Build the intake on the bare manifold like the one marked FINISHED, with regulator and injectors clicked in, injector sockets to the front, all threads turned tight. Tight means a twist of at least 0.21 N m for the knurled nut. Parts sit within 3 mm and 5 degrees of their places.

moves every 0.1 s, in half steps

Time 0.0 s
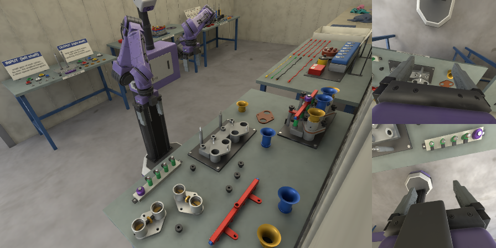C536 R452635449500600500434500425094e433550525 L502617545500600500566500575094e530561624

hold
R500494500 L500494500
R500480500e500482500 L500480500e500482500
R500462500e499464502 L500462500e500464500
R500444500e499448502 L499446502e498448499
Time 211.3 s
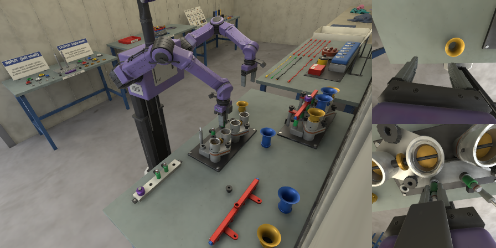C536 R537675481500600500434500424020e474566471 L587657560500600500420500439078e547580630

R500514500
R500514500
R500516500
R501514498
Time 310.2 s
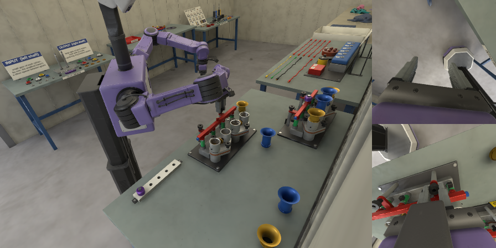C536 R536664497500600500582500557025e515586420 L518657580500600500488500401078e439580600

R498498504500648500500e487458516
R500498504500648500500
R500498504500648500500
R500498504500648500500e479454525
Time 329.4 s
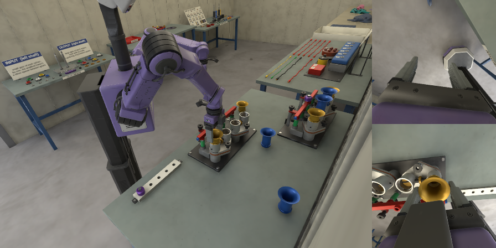C536 R522657435500600500441500420073e484544388 L518657581500600500488500401078e439581600

R500500500
hold
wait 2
R500500500500500500511
hold
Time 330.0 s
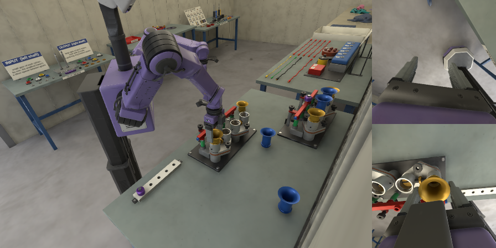C536 R522657435500600500441500420083e484544388 L518657581500600500488500401078e439581600

hold
hold
R500498500
R498482499
R501462498
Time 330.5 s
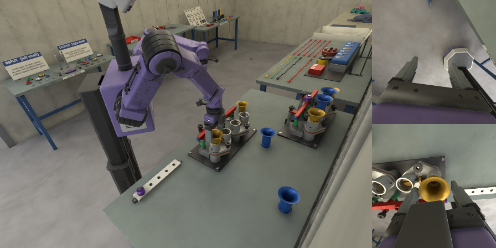C536 R522656435500600500440500420084e484543388 L518657581500600500488500401078e439581600

R510452485
R526458469
R551474439500502500500e491516454
R576492414e504530446
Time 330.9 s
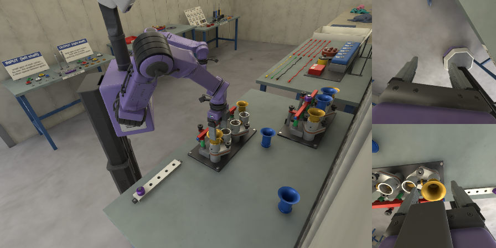C536 R527649429500600500440500420084e480543383 L518657581500600500488500401078e439581600

R594508394500504500500e516542445
R601518384500504500506e522548451
R603526381500506500500e530552457
R603530381e533556464
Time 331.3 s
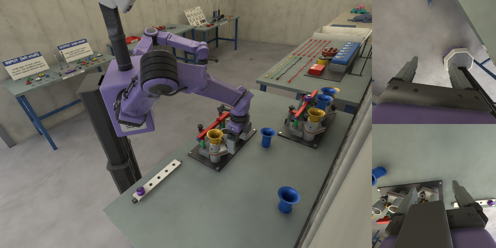C536 R544652409500600501438500421090e483551373 L518657581500600500488500401078e439581600

R602534383498504499500e539560471
R601538382498504499500e542564477
R602542383498504499500e547568485
R602544383498504499500e551572494
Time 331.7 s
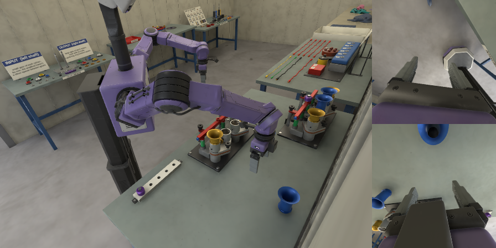C536 R562659389499600500436500423090e490562369 L518657581500600500488500401078e439581600

R600548386498504499500e555580503
R597552389499504497500
R583552406499504497500
R565550426
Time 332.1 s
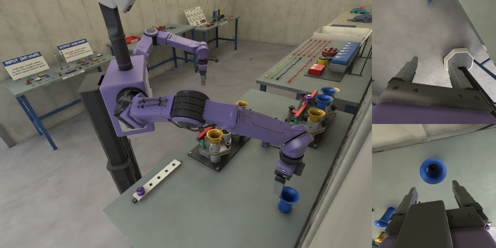C536 R577667370499600500435500424090e500577370 L518657581500600500488500401078e439581600

R540536456
hold
hold
hold
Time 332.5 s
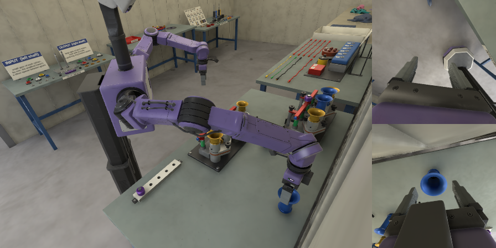C536 R581671366500600500434500425090e504583372 L518657581500600500488500401078e439580600

hold
R503512499498502499500
R503526499
R501538498
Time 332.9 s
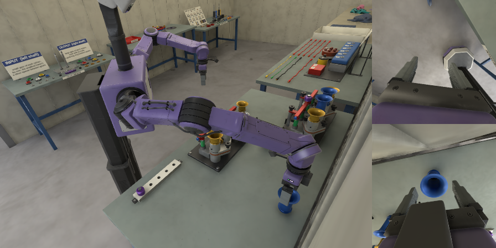C536 R581673366500600499434499425090e504584373 L518657581500600500488500401078e439580600

R500540500
R500530500
R500518500
hold
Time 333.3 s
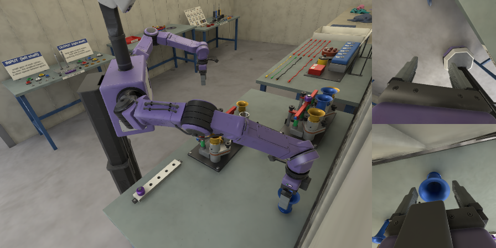C536 R581678366500600499434500425090e506587373 L518657581500600500488500401078e439580600

hold
hold
R500500500500500500470
hold
hold
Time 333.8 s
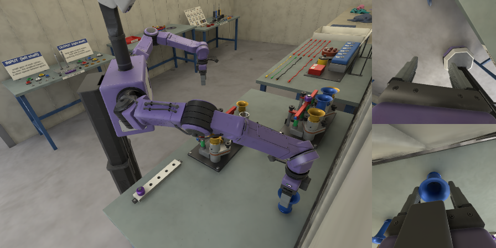C536 R581678366500600499434500425072e506587373 L518657581500600500488500401078e439580600

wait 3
R500490500
R498478504
R490458519
R477442542
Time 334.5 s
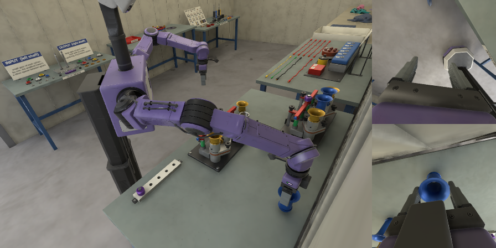C536 R581675367500600499434500425071e505585373 L518657581500600500488500401078e439580600

R462430575e465426488
R447426598
R440428615
R434434621
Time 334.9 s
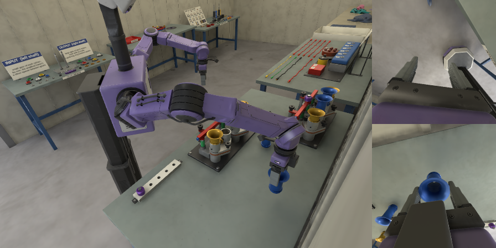C536 R573663382501600499434500425071e498571372 L518657581500600500488500401078e439581600

R434440626e468426521
R433444628e471434528
R432446629e475438534
R432450629e476442544
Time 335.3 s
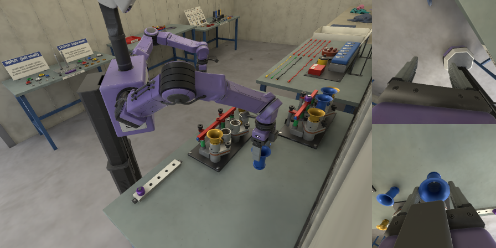C536 R562653404501600499434500425071e493558377 L518657581500600500488500401078e439581600

R431452631e478444549
R430456633e479450555
R430460633e484452559
R429466635e485458565
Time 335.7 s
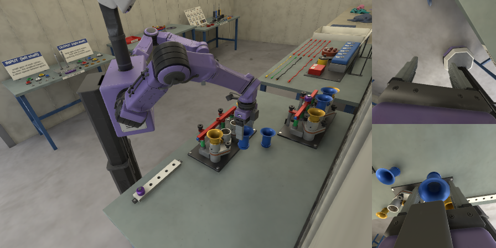C536 R550645426501600499434499425071e490549386 L518657581500600500488500401078e439581600

R431474631e489464567
R435486624e492474569
R447502601e500484559
R461516572
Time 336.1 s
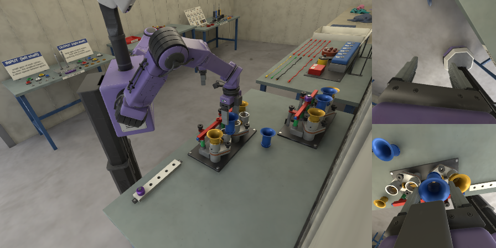C536 R540642445501600499434499425071e488544398 L518657581500600500488500401078e439581600

R479516539
R491510516
hold
hold
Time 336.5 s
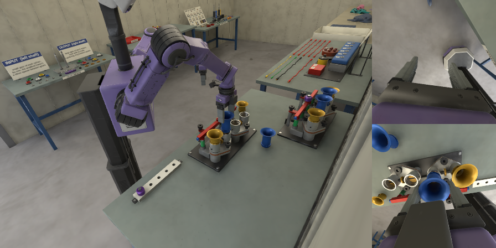C536 R537645452500600499434499425071e489543401 L518657581500600500488500401078e439581600

hold
hold
R500502500
R500506500
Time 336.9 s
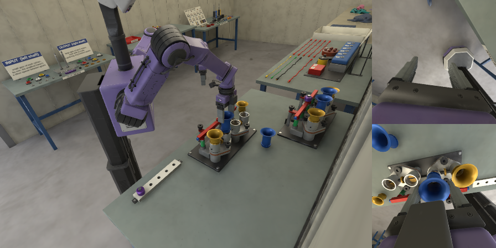C536 R537645452500600499434500425071e489544401 L518657581500600500488500401078e439581600

R498510499
R498512499
R498512499
R500512500
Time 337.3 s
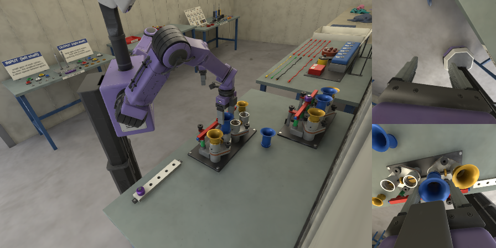C536 R537647452500600499434500425071e490544402 L518657581500600500488500401078e439581600

R500512500
R500512500
hold
hold
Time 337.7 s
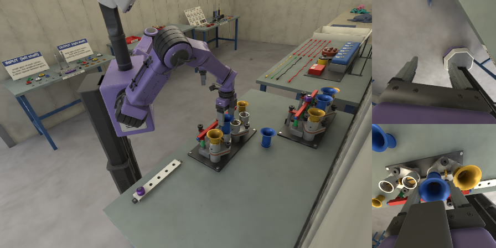C536 R537649452500600499434500425071e490545402 L518657581500600500488500401078e439581600

R500502500500500500512
hold
hold
R500482500
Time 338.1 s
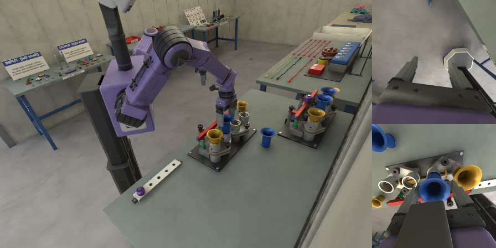C536 R537649452500600499434500425083e491545402 L518657581500600500488500401078e439581600

R499458497
R499440488500494500500
R499438472500484500500e473490453
R497450444500466500500e475500425
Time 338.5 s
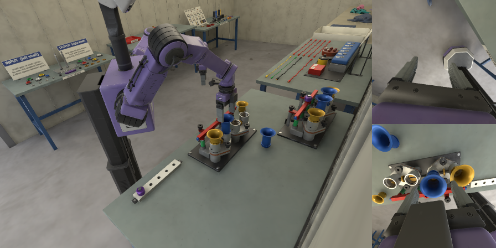C536 R537641451500600499436500423083e487542399 L518657581500600500488500401078e439581600

R498464412500448500500e474514397
R497482387500434500500
R499496376500428500500
R497508387499434502500
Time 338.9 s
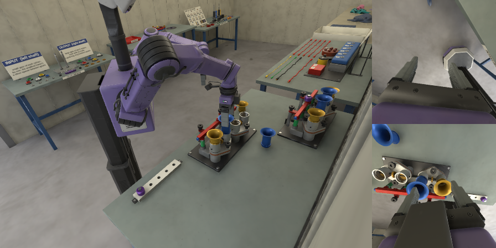C536 R536636434501600500467501406083e482546380 L518657581500600500488500401078e439581600

R499512410499446502500e478544415
R498510444499466502500e488532446
hold
R500502491
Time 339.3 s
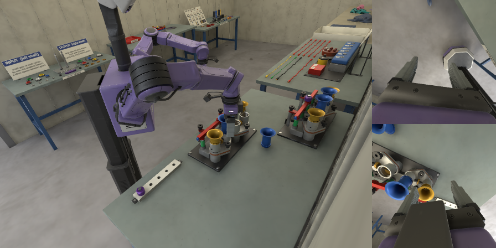C536 R536637421500600501491501400083e478552368 L518657580500600500488500401078e439581600

hold
hold
hold
hold
hold
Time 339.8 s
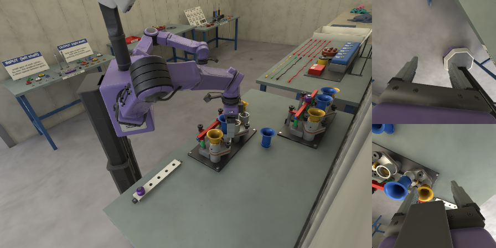C536 R536638421500600500491500400083e479552368 L518657581500600500488500401078e439581600

R498498499
hold
hold
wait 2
B500500503
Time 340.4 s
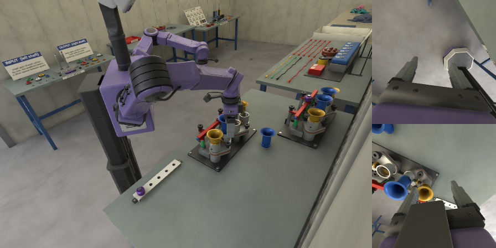C536 R536637421500600500491500400083e478552368 L518657581500600500488500401078e439580600

B500500511
B500500523
R501500503500498500500 L499500502 B500500534
L498500504 B500500544
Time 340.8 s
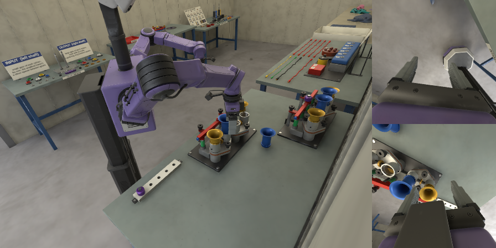C536 R538638426500600500495500400083e484552371 L513657584500600500492500400078e432580601

B500500553
L496500503 B500500562
R499498502 B500500568
B500500574
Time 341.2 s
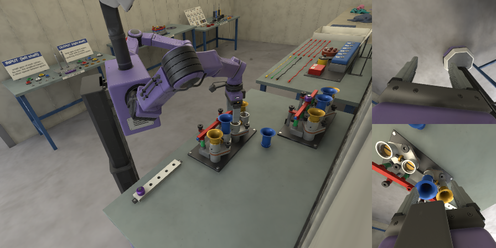C536 R543638445500600500512500401083e499552384 L494657598500600500508500400078e409581602

B500500579
R499500502 B500500583
B500500585
B500500585
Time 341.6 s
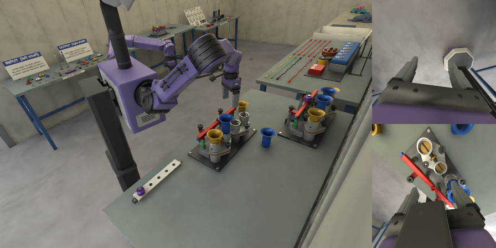C536 R545637479500600500537500407083e517552405 L458657614500600500533500406078e378581597

B500500584
B500500581
B500500578
B500500572
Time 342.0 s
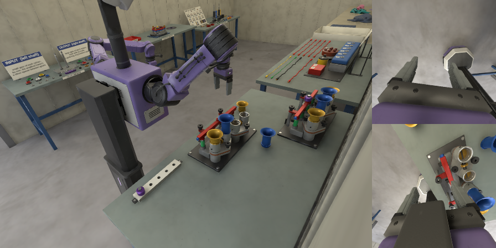C536 R539637508500600500557500418083e528552430 L423657619500600500554500416078e350581584

B500500566
R501500498 B500500558
B500500549
B500500539
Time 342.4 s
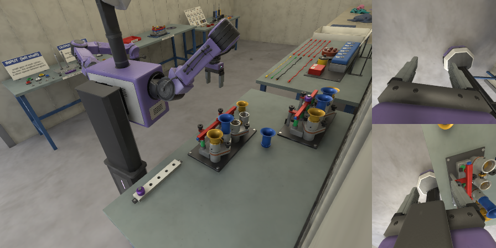C536 R530637528500600500570500429083e533552450 L397657618500600500568500427078e331581571

L503500499 B500500529
R502500496 B500500519
hold
R504500497 L504498500 B506500502
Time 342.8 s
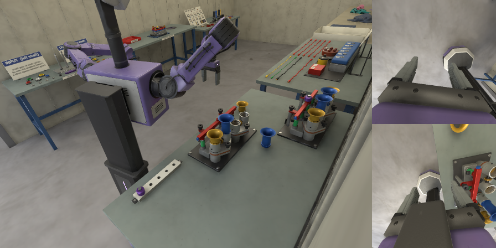C536 R526637534500600500575500433083e534552457 L388657616500600500572500431078e325581565

B518500499
B532500499
L504506509 B544500499
B554500500
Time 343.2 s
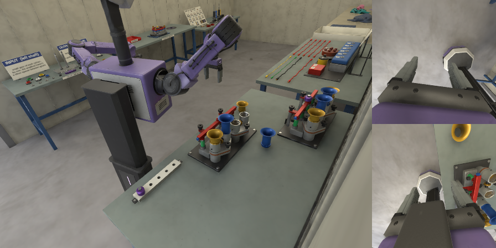C536 R530637541500600501575500433083e540552466 L392657623500600501572500431078e331580576

B561500500
B566500500
B567500500
B566500500
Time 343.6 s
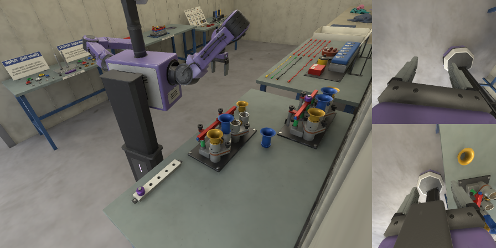C536 R543637564500600500575500433083e552552489 L405657646500600500572500431078e343581599

B561500499
B555500499
B545500500
B534500500
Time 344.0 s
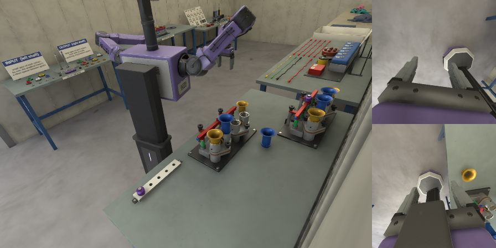C536 R555638586500600500574500433083e563552509 L417658668500600500572500431078e354580619

B521500500
hold
B501500496
B498500490
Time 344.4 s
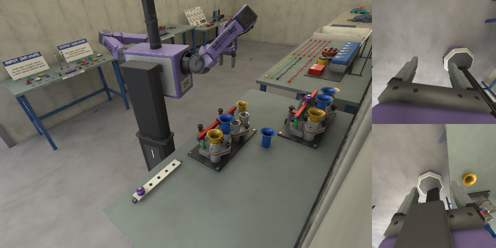C536 R558638592500600500574500433083e565552514 L420658675500600500572500430078e357580624

B499500483
B500500476
R504502502 B501500470
L504500502 B500500463
